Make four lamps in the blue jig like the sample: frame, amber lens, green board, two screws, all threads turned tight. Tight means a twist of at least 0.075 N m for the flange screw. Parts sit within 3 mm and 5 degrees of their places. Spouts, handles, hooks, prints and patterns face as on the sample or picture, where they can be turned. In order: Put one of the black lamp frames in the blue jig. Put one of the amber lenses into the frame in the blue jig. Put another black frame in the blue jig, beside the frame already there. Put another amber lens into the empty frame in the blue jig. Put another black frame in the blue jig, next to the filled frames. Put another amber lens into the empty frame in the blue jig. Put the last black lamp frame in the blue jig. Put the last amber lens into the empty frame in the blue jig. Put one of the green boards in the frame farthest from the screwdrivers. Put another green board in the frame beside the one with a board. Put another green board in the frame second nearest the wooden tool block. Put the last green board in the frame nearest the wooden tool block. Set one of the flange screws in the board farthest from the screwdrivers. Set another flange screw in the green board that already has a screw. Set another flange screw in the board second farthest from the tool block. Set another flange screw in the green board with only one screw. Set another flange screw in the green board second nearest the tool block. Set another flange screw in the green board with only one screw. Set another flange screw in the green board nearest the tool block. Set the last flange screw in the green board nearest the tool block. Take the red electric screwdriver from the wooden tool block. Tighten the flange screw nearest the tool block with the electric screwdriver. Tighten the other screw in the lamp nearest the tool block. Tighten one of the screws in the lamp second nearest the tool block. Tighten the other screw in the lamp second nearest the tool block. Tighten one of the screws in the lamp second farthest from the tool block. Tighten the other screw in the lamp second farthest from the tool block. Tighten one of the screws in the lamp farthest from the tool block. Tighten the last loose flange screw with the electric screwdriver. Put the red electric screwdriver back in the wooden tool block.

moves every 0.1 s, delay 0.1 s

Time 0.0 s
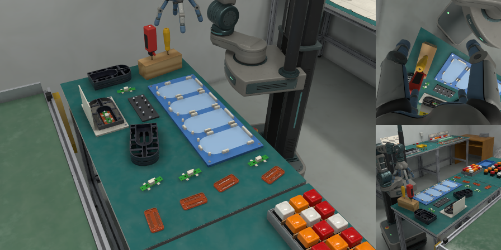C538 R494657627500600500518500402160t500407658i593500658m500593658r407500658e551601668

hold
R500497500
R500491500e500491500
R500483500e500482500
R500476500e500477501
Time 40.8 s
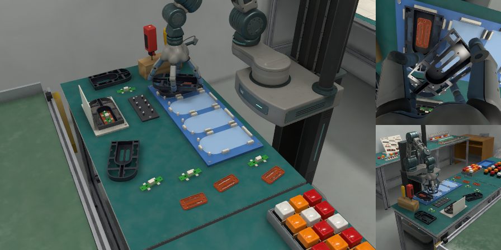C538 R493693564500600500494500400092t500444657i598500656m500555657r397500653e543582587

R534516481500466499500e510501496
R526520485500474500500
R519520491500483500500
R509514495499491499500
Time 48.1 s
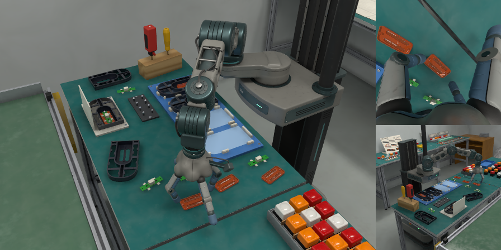C538 R505707433500600500408500461085t500448658i624500638m500552658r376500638e523617499

R500508501
R500512500
R500514500
R500513500t500505500m500495500
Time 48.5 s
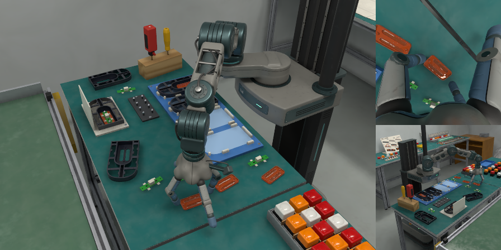C538 R505710433500600500408500461085t500448658i624500638m500552658r376500638e523619498

R500509501
R500505500t500505500m500495500
R500502500t500501500m500498500
Rt500504499i498500502m500494499r502500502
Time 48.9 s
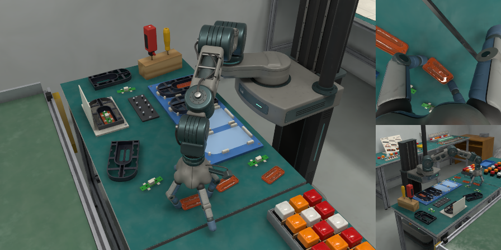C538 R505714433500600500408500461076t500452658i624500638m500548658r376500638e523620497

Ri496500504r504500503
Rt500504499i495500505r505500504
Ri495500504r505500504
Rr507500505
Ri498500502
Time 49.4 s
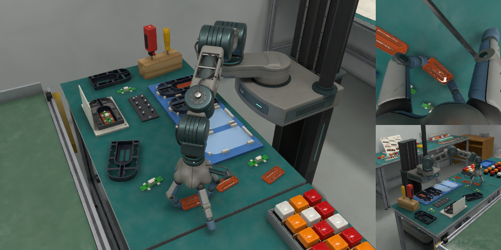C538 R505714433500600500408500461074t500454657i619500643m500547658r381500643e523620497

Ri495500504r505500504
R500500500
R500497500i498500501r503500502
R500492501
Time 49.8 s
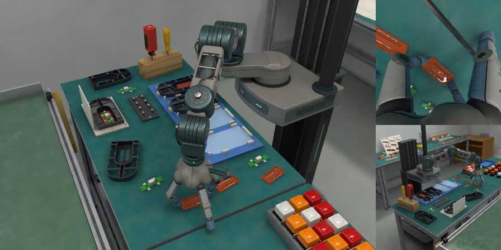C538 R505714433500600500408500461074t500454657i614500646m500547658r387500647e523620497

R500481503i499500500e501492507
R500473508i497500502e501489512
R501472519
R502477530500499499500
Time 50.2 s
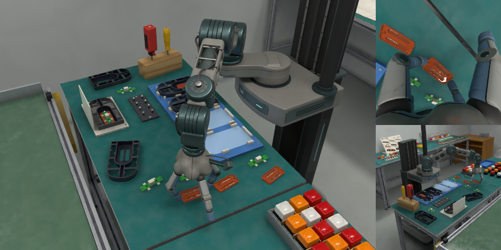C538 R505705436500600500408499461074t500454657i613500647m500547658r389500648e523617500

R503487541
R503495549
R503499553501499500500
R503499553
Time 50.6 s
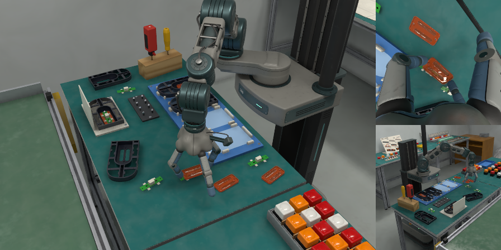C538 R506700454500600499408500460074t500454657i611500648m500547658r389500648e525607515

R503500553
R504500553
R504500554e510484541
R503499554e511486541
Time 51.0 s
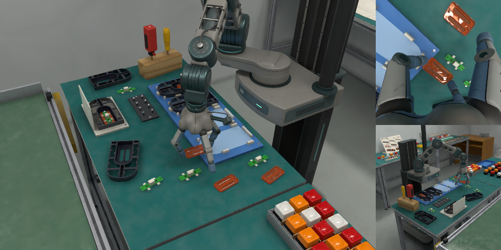C538 R508700477500600499409499459074t500454657i611500648m500547658r389500648e528599533

R502499554501499499500
R503500553
R503501553501499500500
R503500554
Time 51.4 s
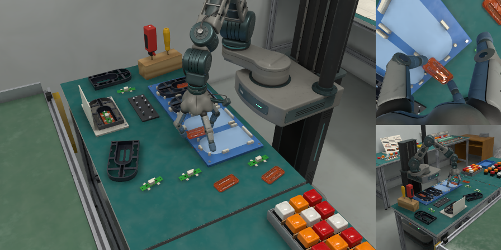C538 R509700500500600500409500458074t500454657i611500648m500547658r389500648e533592550

R503499554
R503500553
R503500553
R504500554500499499500
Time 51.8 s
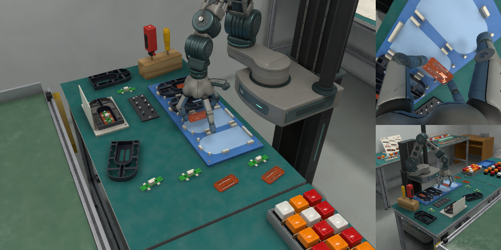C538 R511700523500600500409500458074t500454657i611500648m500547658r389500648e540586565

R504500554501499499500
R503500552502499499500
R502500548505500498500
R502500543507500496500
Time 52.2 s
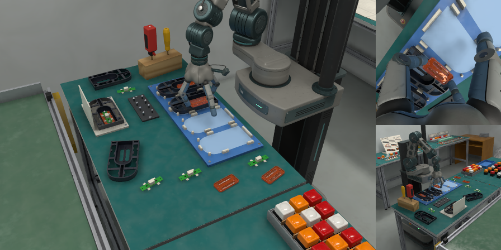C538 R513700546501600501410501456074t500454657i611500648m500547658r389500648e546583579

R501500532508500495500e502502504
R501501521508500496500
R501503510506500497500
R499505503504500498500
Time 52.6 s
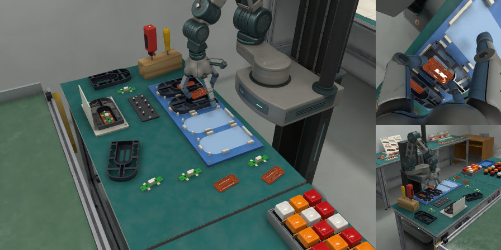C538 R514701559507599511410511457074t500454657i611500648m500547658r389500648e548583582

hold
R500501500
hold
hold
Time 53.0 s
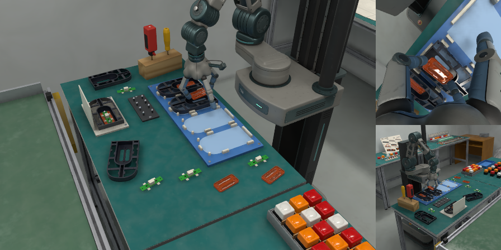C538 R514702559508599514411514457074t500454657i611500648m500547658r389500648e546584580

hold
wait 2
R501502500
R501505500
R501510501
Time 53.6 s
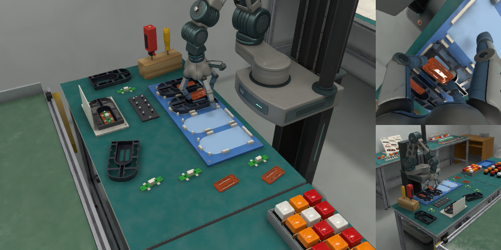C538 R514702559508599514411513457074t500454657i611500648m500547658r389500648e546584580

R501514501
R501512500
R500507500
R500503500
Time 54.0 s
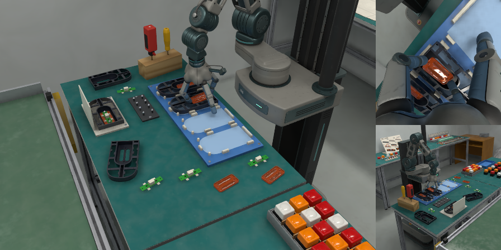C538 R514707559509599514411514457074t500454657i611500648m500547658r389500648e543585578

hold
hold
R500499500t500502500m500496499
R500498500t500501500m500499500
Rt500499500m500501500
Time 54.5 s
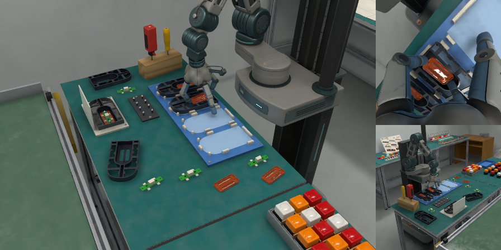C538 R514708559508599514411514457074t500453657i611500648m500547658r389500648e542585577

Rt500498500m500503500
Rt500498500m500502500
Ri502500498r498500498
Rt500499500i507500495r493500495
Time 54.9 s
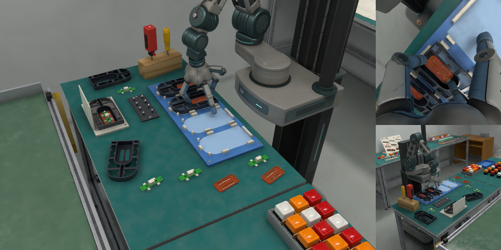C538 R514707559508599514411513457078t500452657i611500648m500549658r389500648e543585578

Ri509500493r490500493
Ri508500494r491500493
Ri507500495r494500495
Rr496500497
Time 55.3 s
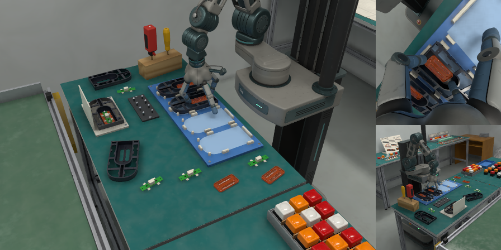C538 R514707559508599514411513457079t500451657i620500641m500549658r379500641e543585578

hold
Ri501500499
hold
hold
R500496500
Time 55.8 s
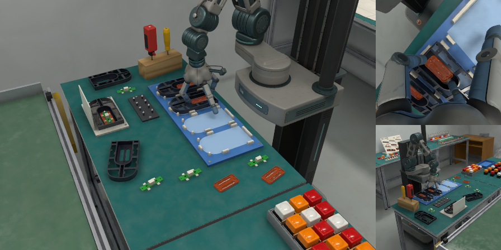C538 R514707559508599514411513457079t500451657i624500639m500549658r376500638e543585578

R500491500t500494500m500506500
R499484500500501501500t500485500m500514500
R497480501499501501500
R490485503497500502500
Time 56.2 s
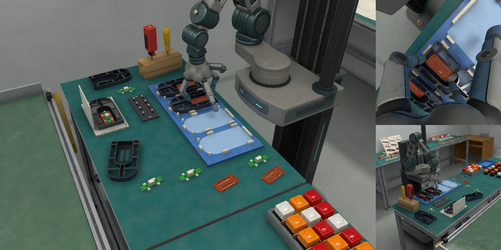C538 R514703559508599513410513458090t500445657i624500639m500554658r376500638e545584580

R481493505495500503500
R469498509493500504500
R460499512492500504500
R453499514494500503500
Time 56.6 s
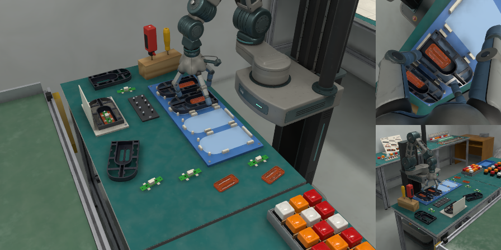C538 R506699561504600506410506457107t500436657i624500639m500563658r376500638e546583584

R450500516497500503500
R449501517
R449500518499501501500
R450500519500504500500
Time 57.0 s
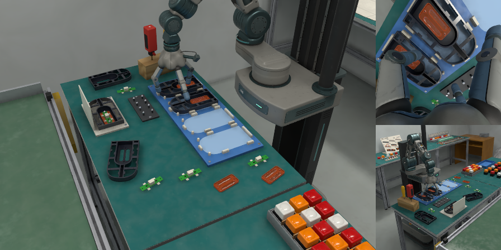C538 R485699568500600500410500457107t500436657i624500639m500563658r376500638e536586586

R451500520500508501500e470517504
R451500522500517501500e471518506
R452500524501525501500
R452500524501532501500
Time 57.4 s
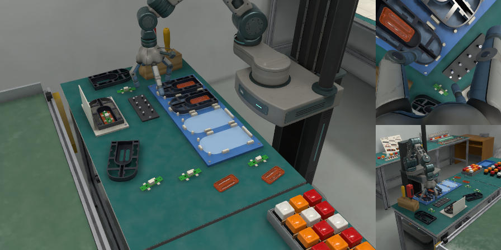C538 R464699577501600499405500469107t500436657i624500639m500563658r376500638e522593588

R453500524500536501500
R454500527500538501500
R454501528500538500500
R455500528501538500500
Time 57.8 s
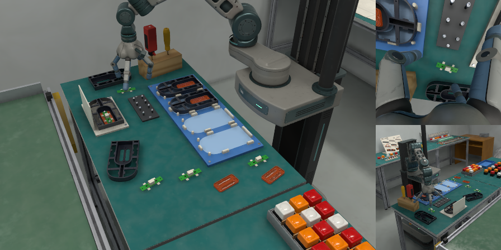C538 R444699588500600500402501520107t500436657i624500639m500563658r376500638e508601590

R456500529501538501500
R460500528501536501500e472530506
R465500526500533501500
R473501520500525501500
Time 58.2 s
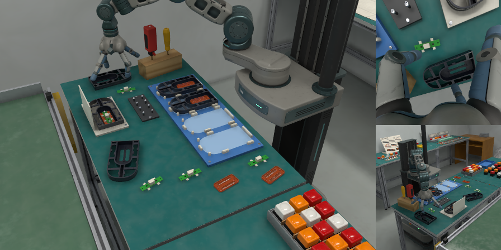C538 R425699601501600500428501569107t500436657i624500639m500563658r376500638e493613593

R482502513501517501500
R491504506501509501500
R497505502
R499503501
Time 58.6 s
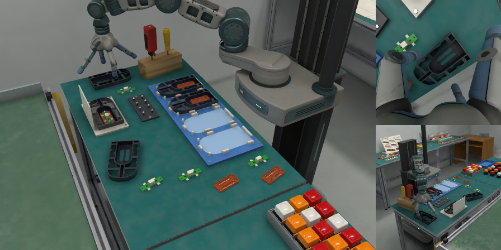C538 R417700607501600500450501587107t500436657i624500639m500563658r376500638e486621594

hold
hold
R500500500
hold
hold
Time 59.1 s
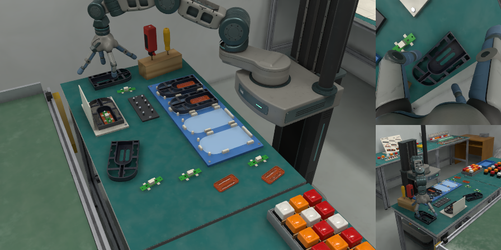C538 R417701607500600500450500587107t500436657i624500639m500563658r376500638e486622594

R500501499500501500500
R500503500
R501507500500501500500
R501512501500502500500
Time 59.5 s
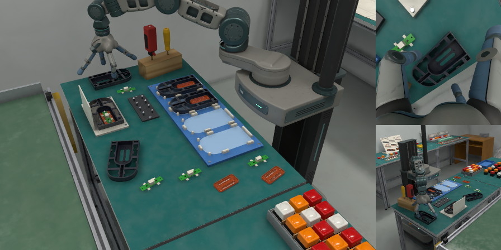C538 R417702607500600500451500587107t500436657i624500639m500563658r376500638e486622594

R501517500
R500519500500501501500
R500517500500501501500
R501514500t500505500m500495500
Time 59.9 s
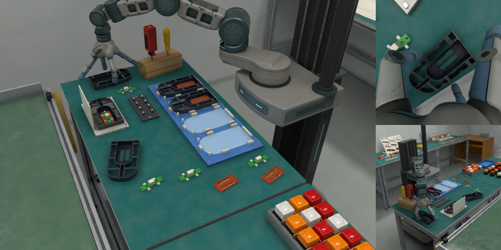C538 R417709607500600500453500588107t500436657i624500639m500563658r376500638e486624594

R500509500
R500504500t500505500
R500501500t500505500m500495500
Rt500505500m500495500
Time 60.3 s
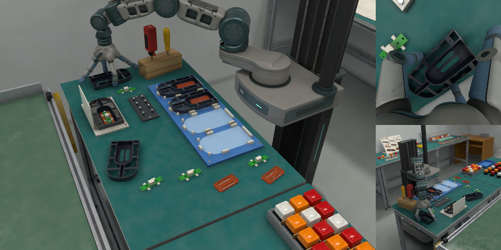C538 R417713607500600500454500589098t500441657i624500639m500559658r376500638e485625594

Rm500494500
Rt500513498i498500502m500479496r502500502
Rt500522496i494500505m500466492r506500505
Rt500523495i493500506m500465491r507500506
Rt500521496i493500506m500469493r507500506
R500496500t500518497i493500505m500472494r507500505
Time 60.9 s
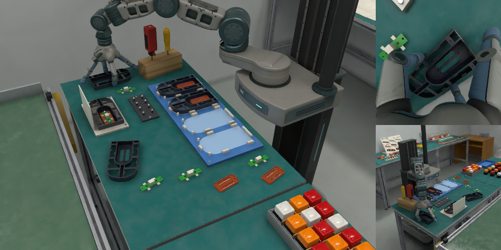C538 R417713607500600500454500589092t500445657i619500642m500556657r381500642e485625594

R500491500t500516498i493500505m500474495r507500505
R500481500t500515498i493500505m500476495r507500505
R500471500t500514498i493500505m500477496r507500505
R501465499500499500500i493500505r507500505e506487500
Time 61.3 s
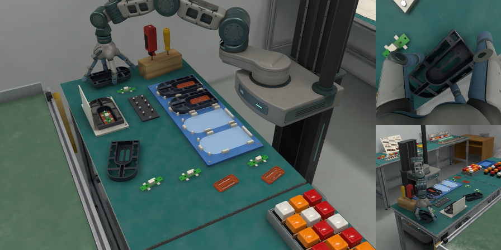C538 R417709607500600500454500589092t500445657i611500648m500556657r389500648e486623594

R504465497500497500500i496500503m500478496r504500503e507486500
R510472493500492499500i499500500r501500500
R517481487500485499500i503500498r497500498
R527491480500477500500
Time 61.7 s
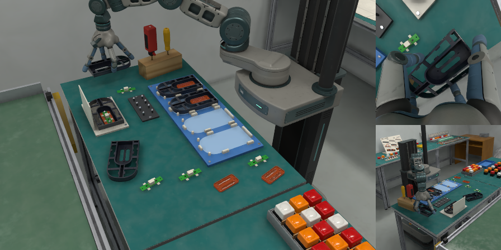C538 R419695606500600500449500586092t500445657i606500652m500556657r394500652e489616594

R535497475500471500500
R540499471500467500500
R541500468500465499500
R542500468500465499500e532480494
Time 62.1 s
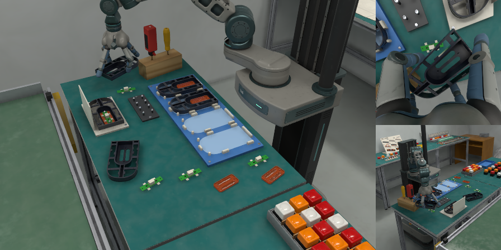C538 R433693596499600500419499558092t500445657i608500651m500556657r392500651e501604591

R543500469500464499500
R543499469499464499500
R542499467499464499500
R541500468500465499500
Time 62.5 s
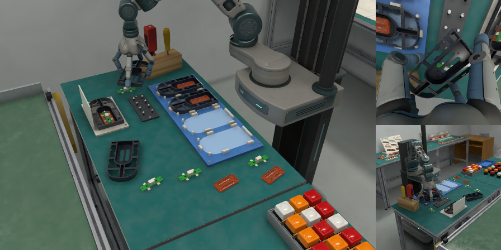C538 R451693582499600500400499508092t500445657i608500651m500556657r392500651e516595588

R542500469500465499500
R542500468500464499500
R542500468500464499500
R542500469500465499500
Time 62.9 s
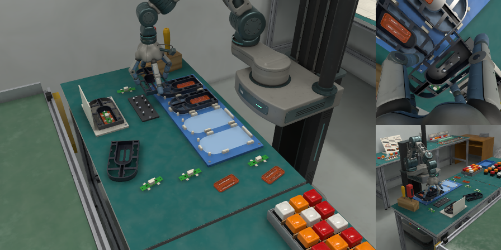C538 R469693568499600500410499456092t500445657i608500651m500556657r392500651e528589585

R542499469500465499500
R542499468500464499500
R542500468500464499500
R541500468500465499500e520496496
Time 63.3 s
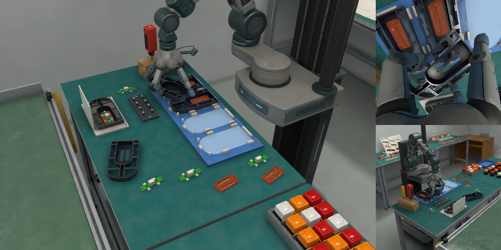C538 R487693554500600500445500416092t500445657i608500651m500556657r392500651e538584582

R541500469499465499500
R542501469499465499500
R541503469500465500500
R538509471500467500500
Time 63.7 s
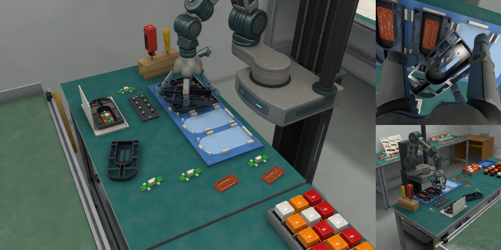C538 R505693540500600500495500400092t500445657i608500651m500556657r392500651e545582579

R534515475500471499500
R525519481500479499500
R516519487500487499500
R508514494499494500500
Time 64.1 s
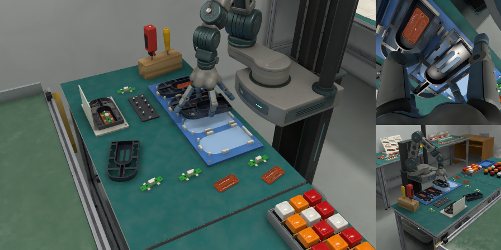C538 R519699529500600500537500407092t500445657i608500651m500556657r392500651e545583573

R503508498499498500500
hold
hold
R500500500500500500500
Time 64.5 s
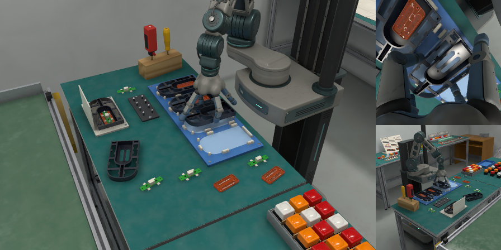C538 R521703528500600500543500410092t500445657i608500651m500556657r392500651e544583570

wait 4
R499501500
R499503500
R499507500
R500511501
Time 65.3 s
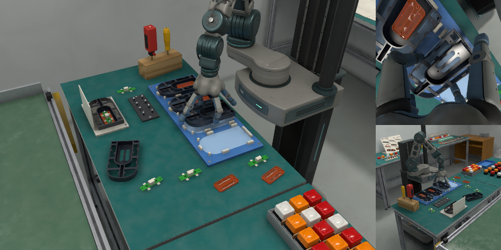C538 R521704528500600500543500410092t500445657i608500651m500556657r392500651e543584569

R500513501
R500513500
R500509500
R500504500
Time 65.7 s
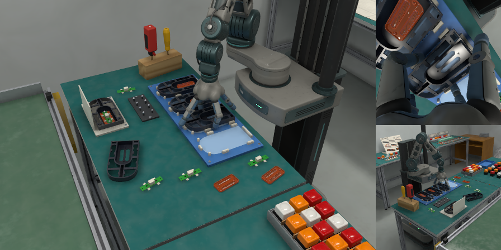C538 R521709528500600500543500410092t500445657i608500651m500556657r392500651e541585566

R500501500
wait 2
Rt500507500m500489499
R500499501t500499500m500499500
Rt500498500m500502500
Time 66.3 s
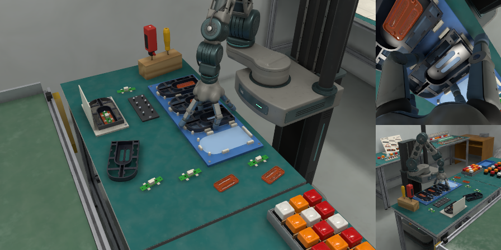C538 R521710528500600500543500410093t500444657i608500651m500556658r392500651e541586565

R500499500t500496500m500504500
Rt500496500m500504500
hold
R500499500i506500495r494500495
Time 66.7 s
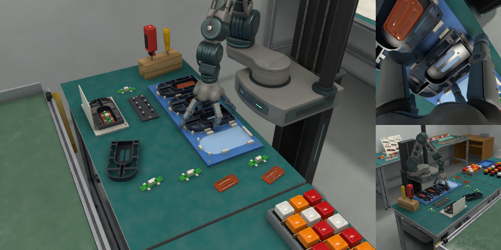C538 R521709528500600500543500410101t500440657i608500651m500560658r392500651e541586565

Ri511500492r489500492
Ri511500491
R500496500i510500492r491500492
R500491500t500505500i507500494m500495500r493500493
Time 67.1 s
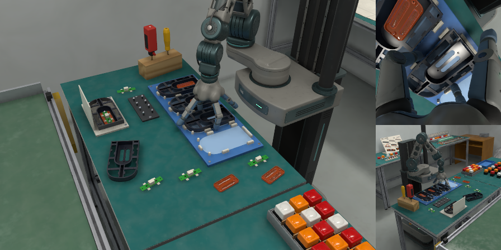C538 R521709528500600500543500410103t500439657i618500643m500561658r382500644e541586565

R500486499
R501484497500501500500t500505500m500495500
R502488488500506500500t500505500m500495500e505500501
R503495478501511500500t500501500m500499500e501504490
